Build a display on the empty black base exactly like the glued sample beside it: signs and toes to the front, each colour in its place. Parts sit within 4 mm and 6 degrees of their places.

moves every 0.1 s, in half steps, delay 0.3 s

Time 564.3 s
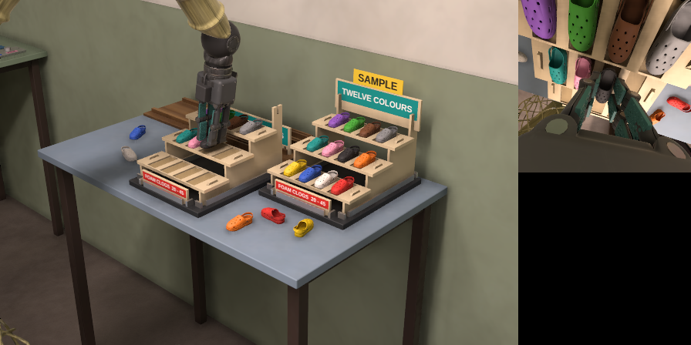C525 R470664654487599503571511430025e426515593

R500510500
R498510500500500500510
R498506500500500500507
hold
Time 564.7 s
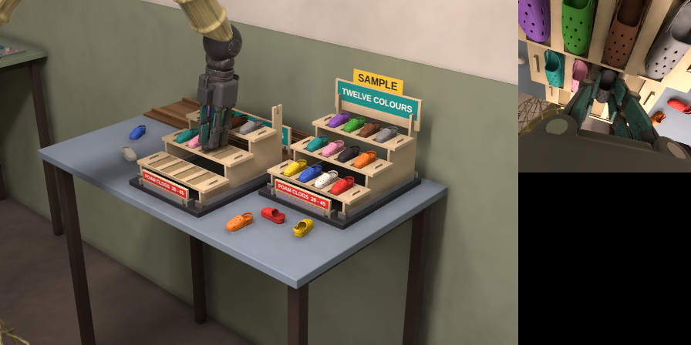C525 R470666654487599503570511430025e427517594

hold
hold
hold
R500488502
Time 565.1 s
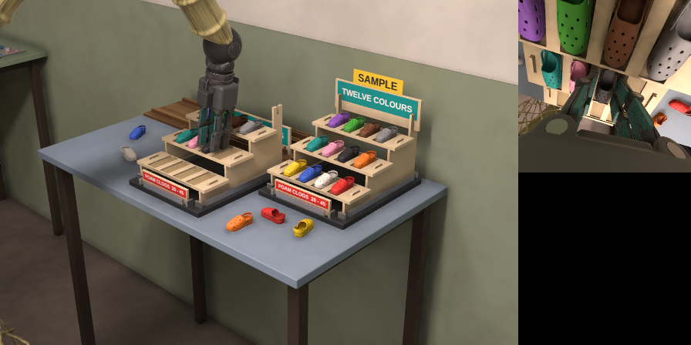C525 R470668654487599503570511430032e428517595

R500474498
R505460480500500498500
R510456458500502496506
R519468431498502494500
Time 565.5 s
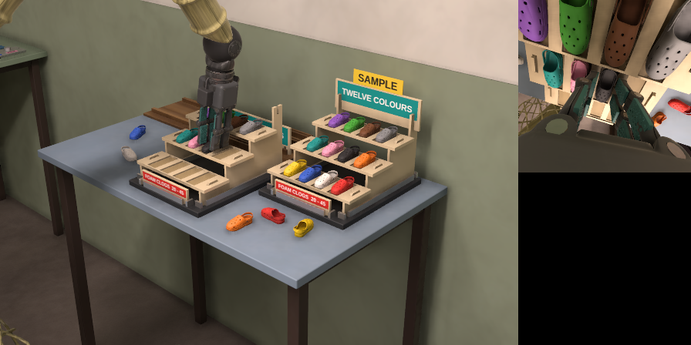C525 R470666655487599503570511430032e428517594

R524486411498502494513
R526500403498504494500
R528508401496504494504e496494448
R526514401496504494500
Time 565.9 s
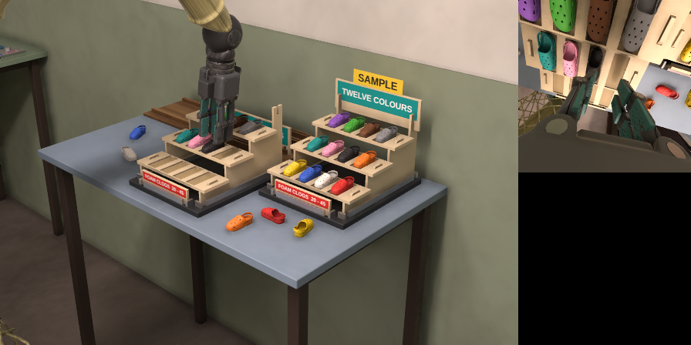C525 R473659646490599503570509429038e423512587

R526520403496504492500
R524530407496504492500
R523540413498504494500
R521558427498504496500
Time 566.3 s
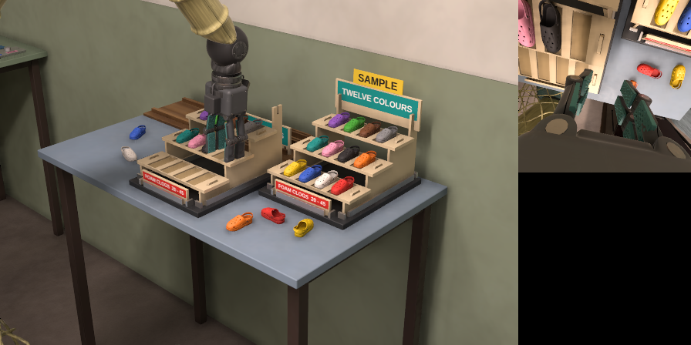C525 R479661622495600502568505427050e422510574

R514572445498504496500
R507568470
R502552490
R498530498498500498500
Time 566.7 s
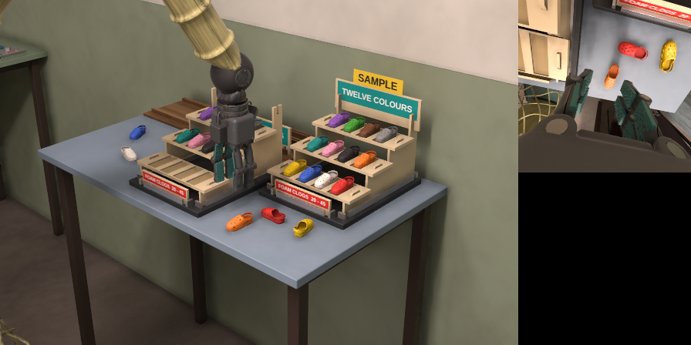C525 R484671604499600502566502425050e426513568

R498514500
hold
hold
hold
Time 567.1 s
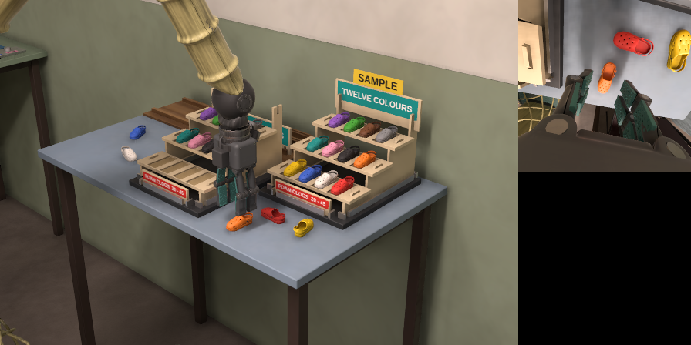C525 R485681602500600501565500424050e432519571

R502510500
R504520500500502500500
R504534502
R504540502
R500532500
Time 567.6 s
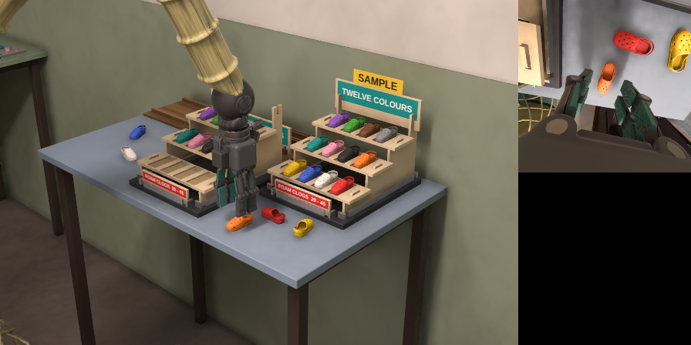C525 R485682602501600501565500424050e433520572

R500516500
R498506500
hold
hold
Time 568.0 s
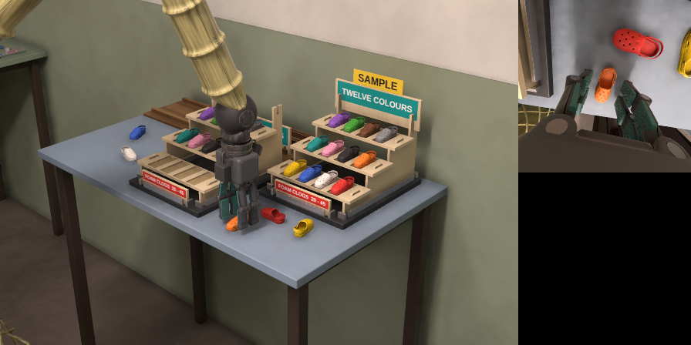C525 R486689602500600500565500424050e438525574

R500498502500500500474
hold
R498500500
hold
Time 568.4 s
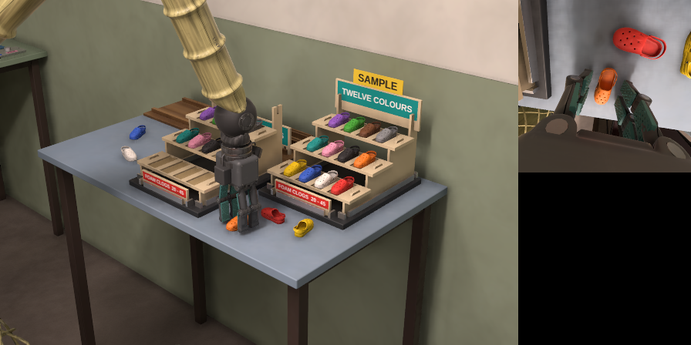C525 R486691602500600501565500424050e438526575

hold
hold
R500500500500500500497
hold
hold
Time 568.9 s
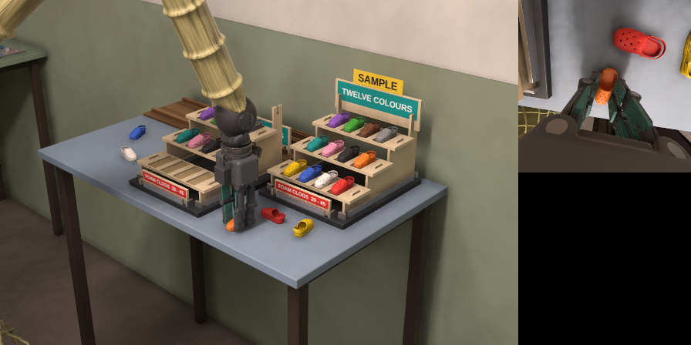C525 R486691602500600501565500424026e438525575

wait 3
R498486502
R498468502
R498440508500498500500
R495418518500496500500e455452478
R493408538500496500500e448448490
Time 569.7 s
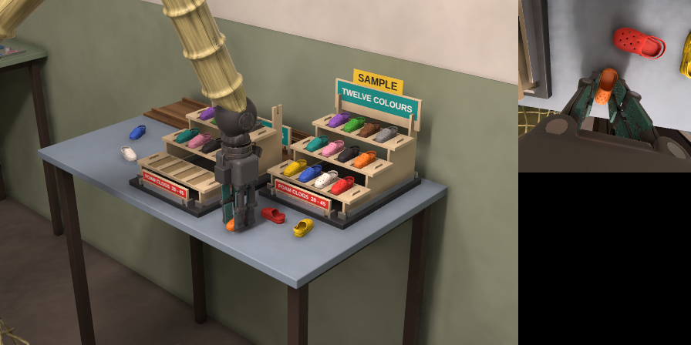C525 R486690602500600501565500424026e438525574

R490412558500496500500e450454506
R485426575498494500500e459464524
R482440589498494500500
R482456599500496500500
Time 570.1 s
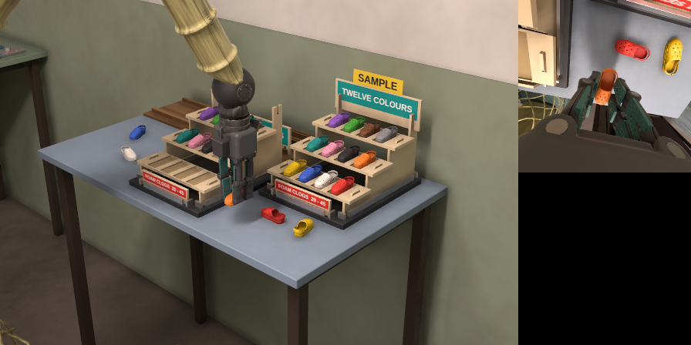C525 R485674606501600501566501425026e428515571

R482470603500496500500
R480482605500494502500
R480494601
R485518571502498500500
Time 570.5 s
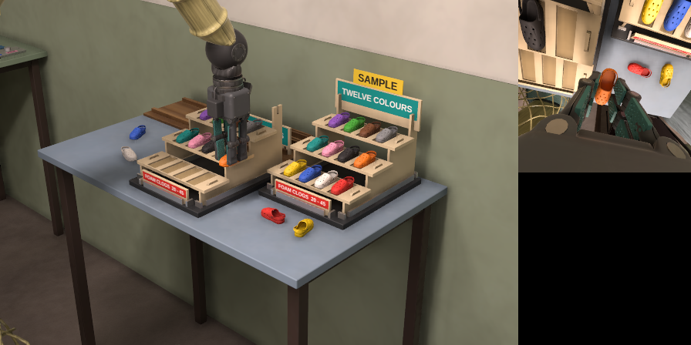C525 R482661621501600500569500427026e421509579

R492538540502498500500
R497532514
R500518502
hold
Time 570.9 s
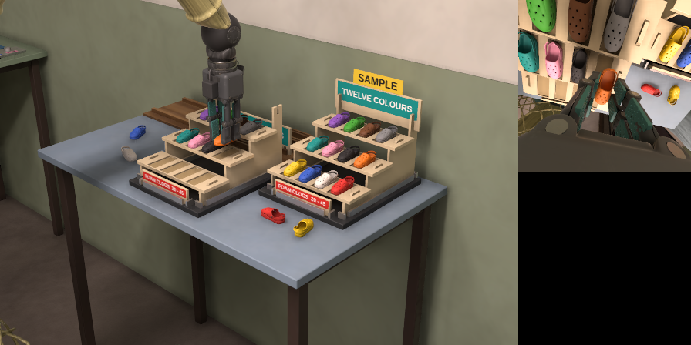C525 R478658643500600500571500429026e420510593

R498500500
hold
hold
hold
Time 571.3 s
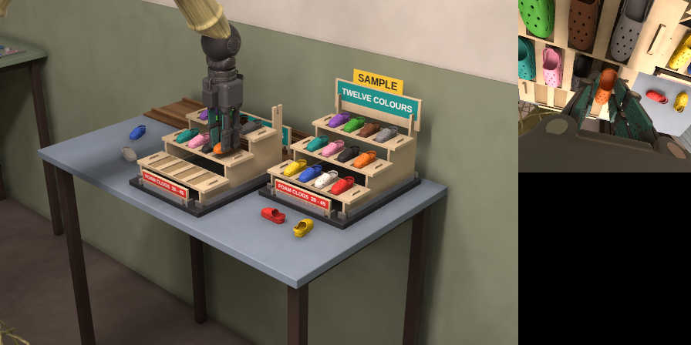C525 R477664646500600500571500430026e422512596

hold
R502504502
R504510502
R504514502500498500500
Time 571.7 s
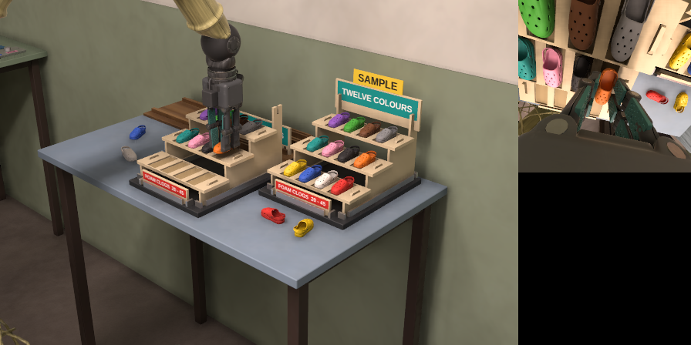C525 R477664646500600501571500430026e422512595

R500512502
R498510500
R500510500500500500507
hold
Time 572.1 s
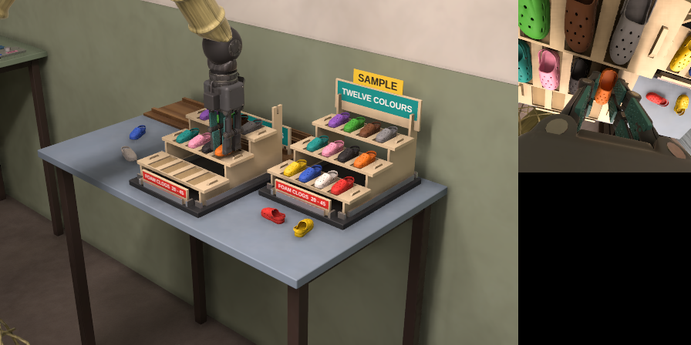C525 R478667646500600501572500430026e424513596

hold
hold
hold
hold
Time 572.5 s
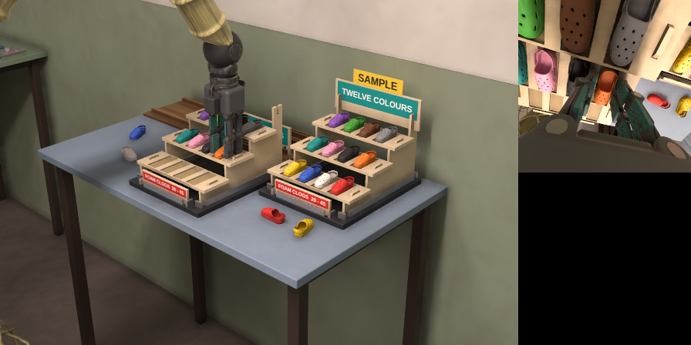C525 R478668646500600501572500430033e425515597

hold
R498486500
R500470498
R513452484500498500500
R527444465500494500506
